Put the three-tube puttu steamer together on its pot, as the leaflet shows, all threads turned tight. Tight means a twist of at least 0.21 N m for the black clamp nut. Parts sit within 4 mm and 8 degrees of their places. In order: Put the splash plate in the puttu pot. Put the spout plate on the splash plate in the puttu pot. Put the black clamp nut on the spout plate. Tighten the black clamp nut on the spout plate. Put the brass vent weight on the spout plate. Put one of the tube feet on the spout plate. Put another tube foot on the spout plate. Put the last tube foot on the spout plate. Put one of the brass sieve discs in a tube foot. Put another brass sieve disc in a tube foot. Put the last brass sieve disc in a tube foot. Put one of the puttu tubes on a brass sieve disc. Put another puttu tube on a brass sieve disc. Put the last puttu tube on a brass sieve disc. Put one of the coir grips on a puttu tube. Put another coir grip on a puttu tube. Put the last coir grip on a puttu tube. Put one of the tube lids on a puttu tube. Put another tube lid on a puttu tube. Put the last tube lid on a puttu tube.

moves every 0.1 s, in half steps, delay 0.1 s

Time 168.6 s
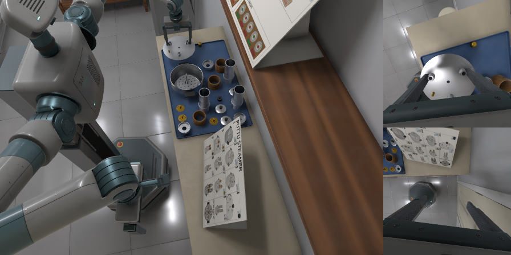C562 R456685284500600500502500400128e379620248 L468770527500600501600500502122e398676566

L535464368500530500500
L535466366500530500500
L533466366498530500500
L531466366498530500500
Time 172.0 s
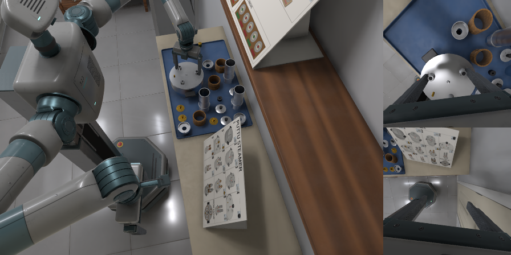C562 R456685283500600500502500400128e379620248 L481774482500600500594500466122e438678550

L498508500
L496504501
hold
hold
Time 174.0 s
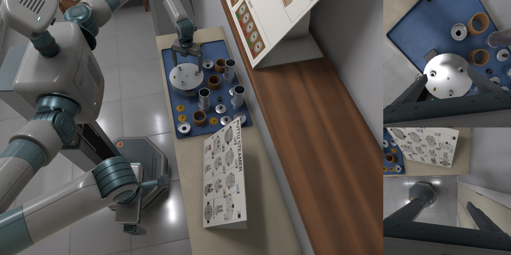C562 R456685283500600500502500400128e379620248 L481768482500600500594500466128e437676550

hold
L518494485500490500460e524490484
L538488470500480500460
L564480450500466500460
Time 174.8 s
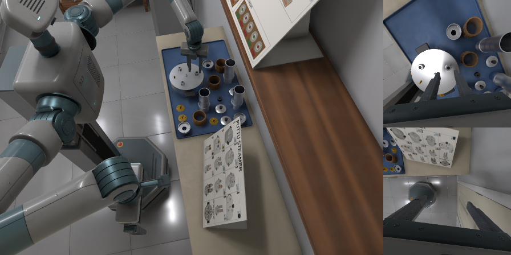C562 R456685283500600500502500400128e379620248 L494765472500600500599500490044e451675539

L591474432500452500500
L591474430500452498500e573490417
L591474430500452498500
L587476433500454498500
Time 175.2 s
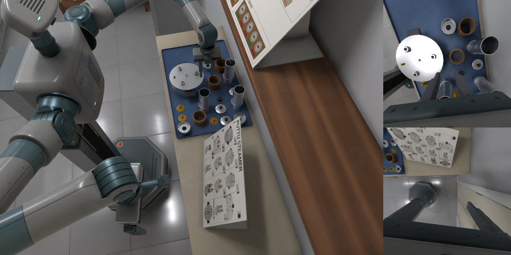C562 R456685283500600500502500400128e379620248 L509761461499600500599501516044e463673527

L582480438500456498500
L566500450500464498500
L547524465500474498500
L527562480
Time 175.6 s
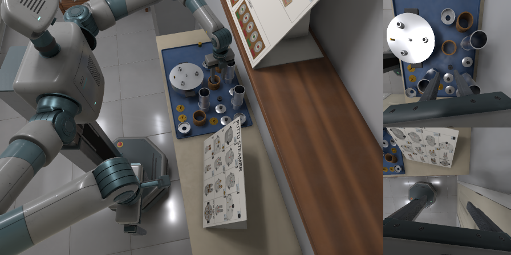C562 R456685283500600500502500400128e378620248 L521759453499600500593500536044e469673518

L513594492500492498500
L504612499
L500612502
L498600502
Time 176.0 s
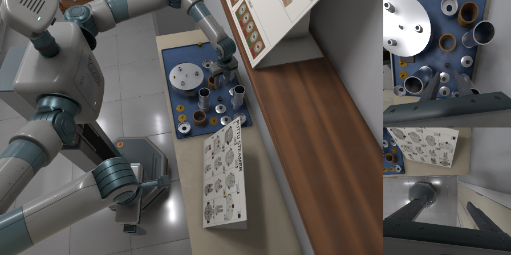C562 R456685283500600500502500400128e378620248 L524771450499600500591500542044e472680513

L498584502e504542483
L496566501e504536483
L496550503e502526488
L498536500
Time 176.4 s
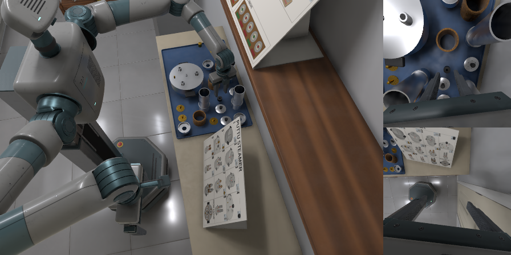C562 R456685283500600500502500400128e378620248 L524786450500600500590500543044e472689510

L498524502
L498514502
hold
hold
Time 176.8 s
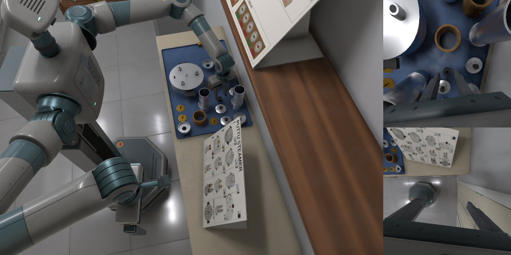C562 R456685283500600500502500400128e378620248 L524790450500600500591500543044e472691509

hold
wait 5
L497520505
L497540505
L497552505
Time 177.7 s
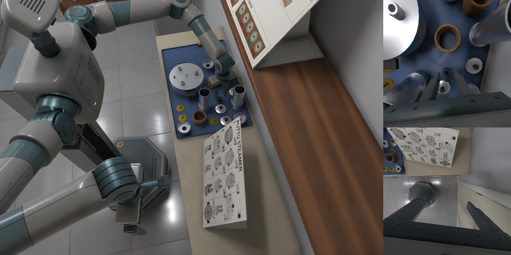C562 R456685283500600500502500400128e378620248 L525791450500600500591500543044e472691509

L498544502
L498528502
hold
hold
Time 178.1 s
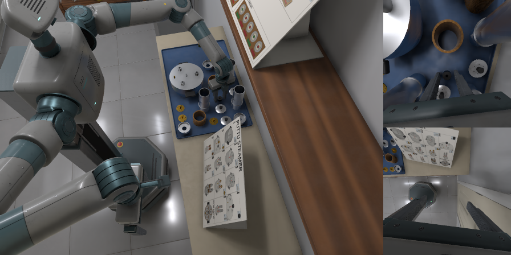C562 R456685283500600500502500400128e378620248 L524798450500600500590500543044e472696508

hold
hold
L498500502
hold
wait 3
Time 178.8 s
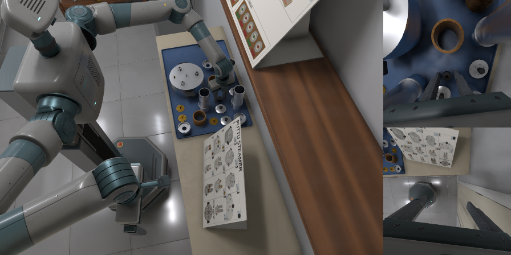C562 R456685283500600500502500400128e378620248 L524799450500600500591500543044e472696508

hold
L498500500498502500470
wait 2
L498500502500500500500
hold
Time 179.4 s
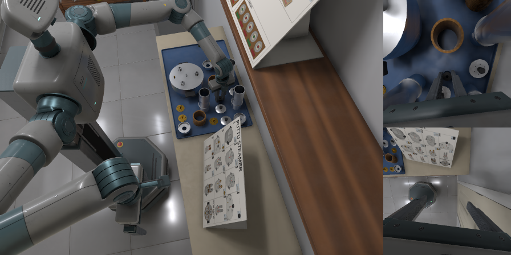C562 R456685283500600500502500400128e378620248 L524799450500600500591500542026e472696508

hold
L498478502
L497458505
L491434507500496498500
L478422513500492500500
L457418524500482500500
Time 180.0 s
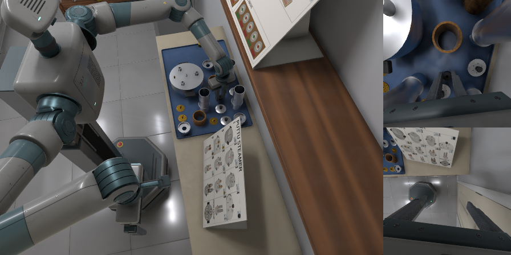C562 R456685283500600500502500400128e378620248 L524793451500600500590500543026e471692511

L434420536500474500500
L416422547500468500500
L405424554500464502500e449452584
L397428557500460502500e444452585
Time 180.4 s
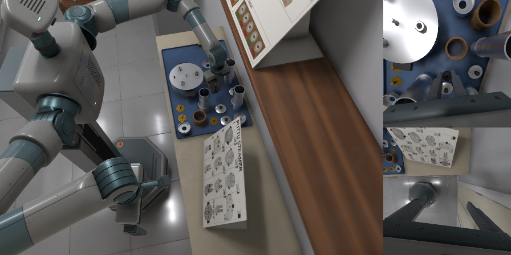C562 R456685283500600500502500400128e378620248 L515781456501600500584499554027e465684523

L391434560500458502500
L390442560500456502500
L390448560500456502500
L393456558500458502500
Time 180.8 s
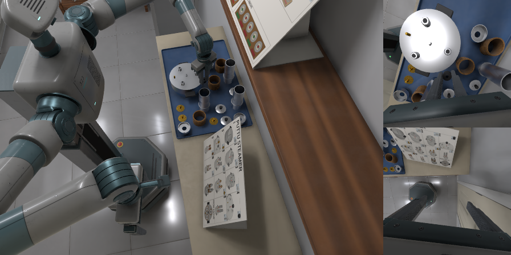C562 R456685283500600500502500400128e379620248 L498771465501600500570499572027e454678536

L402462552500462502500
L414476547500468502500
L429492539500474502500
L449510526498480502500
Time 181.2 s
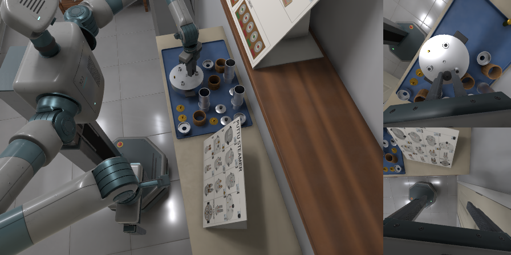C562 R456685283500600500502500400128e379620248 L485765472501600501556499583026e446677544

L468522517e482506513
L485524508
L495520505500498500500
L496512503
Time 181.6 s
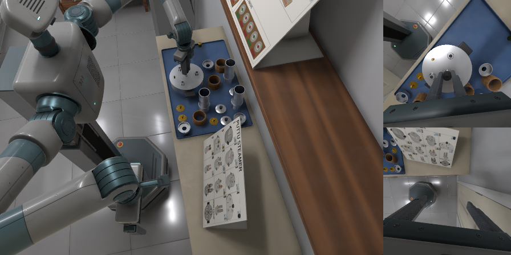C562 R456685283500600500502500400128e379620248 L479768475500600500548500588026e441678548

L496506501
hold
L498500500
hold
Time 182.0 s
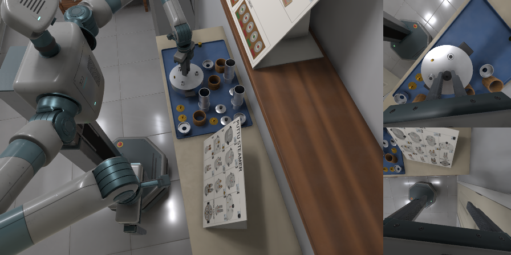C562 R456685283500600500502500400128e379620248 L478770475500600500548500588026e441678548

hold
hold
L498498500
L498498498
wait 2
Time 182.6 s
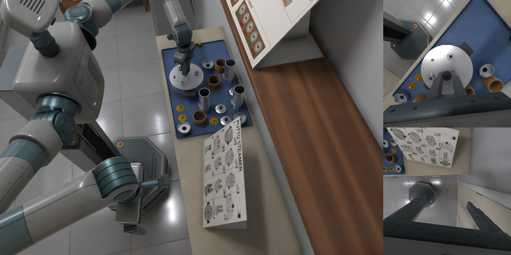C562 R456685283500600500502500400128e379620248 L479770475500600500548500588026e441678547

L498498500
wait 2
L498500500
L498504502
L496508503
L496510503
L496512501
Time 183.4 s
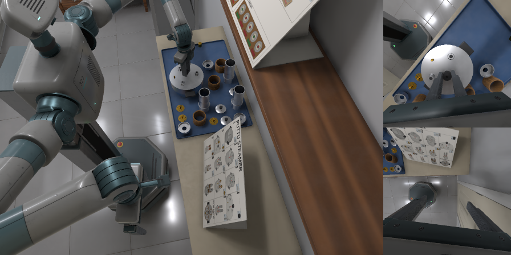C562 R456685283500600500502500400128e379620248 L479770475500600500548500588026e441679547

L498512500
L498512500
L498512500
L498512500
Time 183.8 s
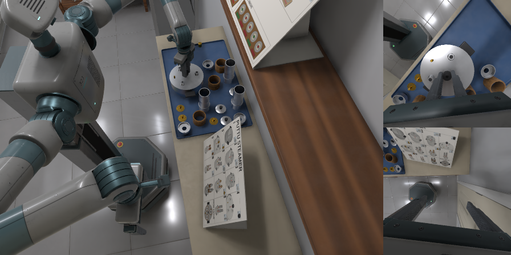C562 R456685283500600500502500400128e379620248 L479772475500600500548500588026e441680547

L498510500
L498508500
hold
hold
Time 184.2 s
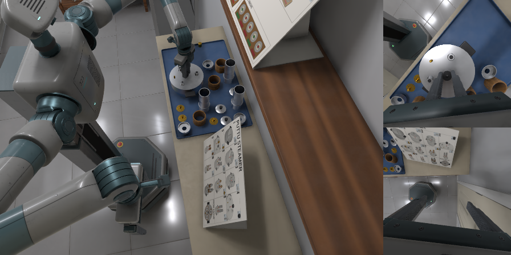C562 R456685283500600500502500400128e379620248 L479774475500600500548500588027e442681547

hold
L498500500500518500500
L498502500500548500500
L498502500500578500500
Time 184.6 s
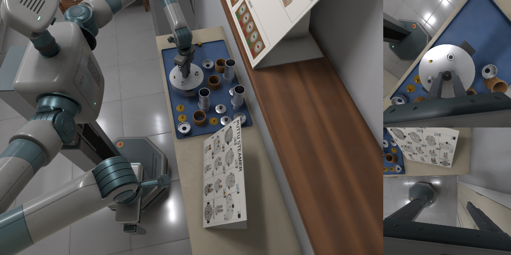C562 R456685283500600500502500400128e379620248 L479774475500600500555500584027e442681547

L498502500500598500500
L498502500500606500500
L498504500500608500500
L498504500500610500500
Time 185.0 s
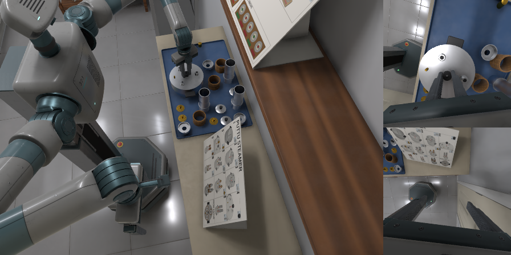C562 R456685283500600500502500400128e379620248 L479774475500600500590500544026e442680547

L498502498500610500500
L498502498500610500500
L498502498500610500500
L498504498500610500500
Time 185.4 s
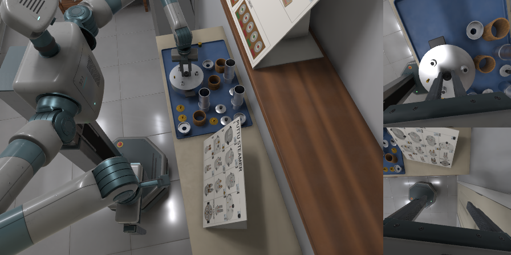C562 R456685283500600500502500400128e379620248 L479774475500600500599500487026e442679547

L496504499500610500500
L496502501500610500500
L496502501500610500500
L496502501500610500500
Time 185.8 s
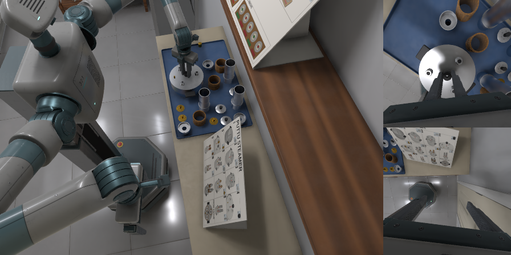C562 R456685283500600500502500400128e379620248 L479774475500600500575500434026e442678547

L496504499500610500500
L498504498500610500500
L498502498500610500500
L498502498500610500500
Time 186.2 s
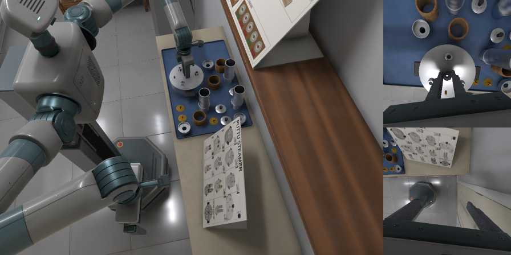C562 R456685283500600500502500400128e379620248 L479774475500600500526500404026e443678546

L496502499500610500500
L496502501500610500500
L496502501500610500500
L496504501500610500500
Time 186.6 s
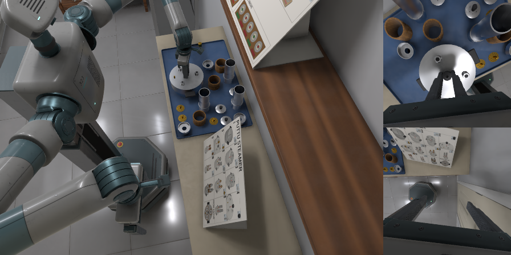C562 R456685283500600500502500400128e379620248 L479774475500600500468500405026e443677546

L496502501500610500500
L496502501500600500500
L496502501500570500500
hold
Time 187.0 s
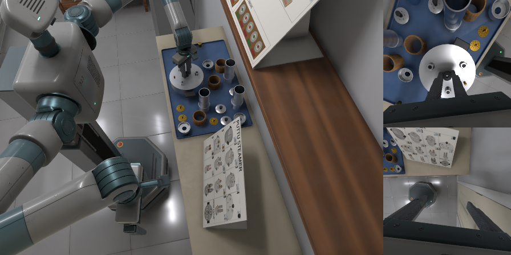C562 R456685283500600500502500400128e379620248 L479775475500600500424500434026e443676546

hold
hold
hold
hold
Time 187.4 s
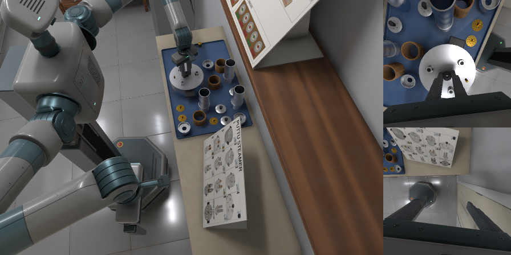C562 R456685283500600500502500400128e379620248 L479775475500600500420500439026e443676546

L498498500
hold
hold
hold
L498498500500500500512
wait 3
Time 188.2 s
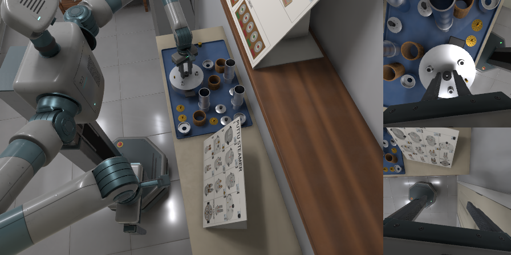C562 R456685283500600500502500400128e379620248 L479774475500600500420500439038e443676546

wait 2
L498502500500456500500
L496504501500412500500
L496504501500374500500
L496502501500360500500e496516503
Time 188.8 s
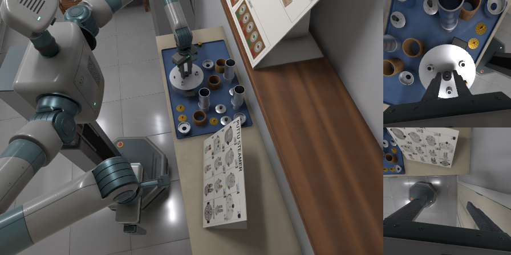C562 R456685283500600500502500400128e379620248 L479775475500600500438500421039e443677546

L498500500500354500500
L498498500500354500500
L498498500500352500500
L498498502500352500500e494516503
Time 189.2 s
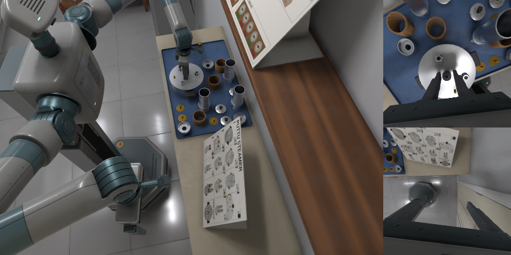C562 R456685283500600500502500400128e379620248 L478775475500600500511500401039e442680547

L498500500500352498500
L498498500500352498500
L498500500500352500500e496512503
L498498502500352500500
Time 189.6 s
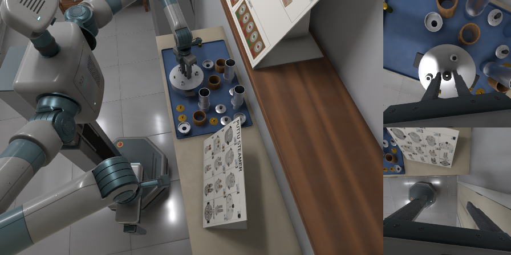C562 R456685283500600500502500400128e379620248 L478775475500600500579500438039e441683547

L498498502500352500500
L498498500500352500500
L498500500500352498500e496516501
L498500500500354498500
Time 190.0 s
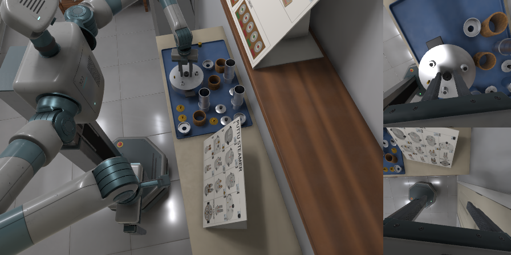C562 R456685283500600500502500400128e379620248 L478775475500600500599500513039e440685547

L496500501500354498500
L498498500500352500500e498512500
L498498500500352500500
L498498500500352500500
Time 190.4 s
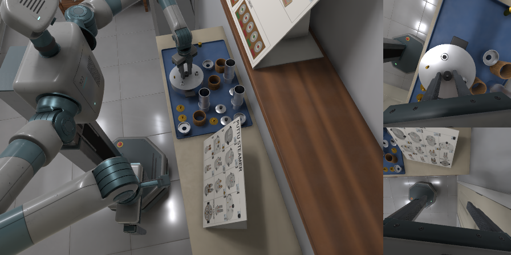C562 R456685283500600500502500400128e379620248 L478775475500600500568500574039e440687548

L498498500500352500500
L498498500500352500500e496516501
L498500500500352500500
L498500500500352500500
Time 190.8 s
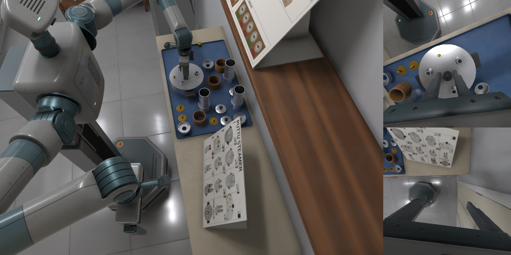C562 R456685283500600500502500400128e379620248 L478775475500600500485500599039e439690548

L498500500500352500500e496514501
L498498500500354500500
L498498502500354500500
L496498501500360500500
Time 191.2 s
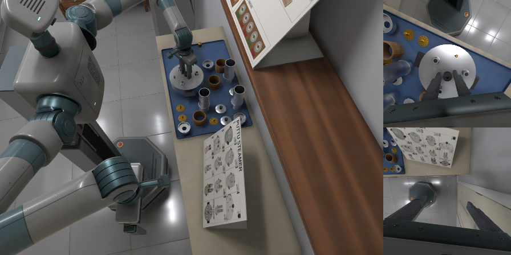C562 R456685283500600500502500400128e379620248 L479775475500600500425500566039e438692548

L498498500502396500500
hold
hold
L498500502500492500500
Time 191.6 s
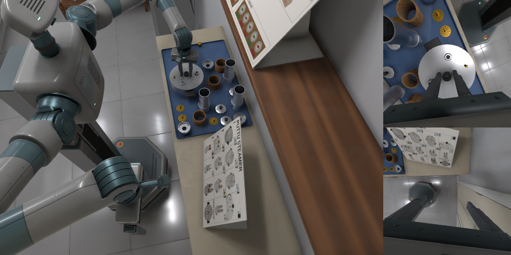C562 R456685283500600500502500400128e379620248 L478775475500600500400500508038e437694548

hold
hold
L498498500500500500476
L498498500
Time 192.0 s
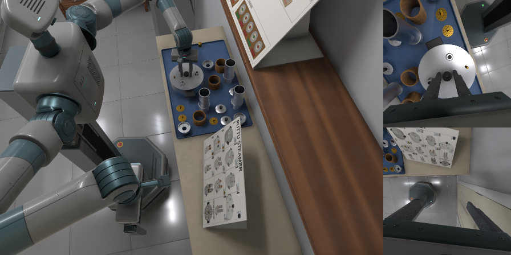C562 R456685283500600500502500400128e379620248 L478775475500600500400500506038e437694548

hold
hold
L496498501500508500500
L496498501500544500500e506486499
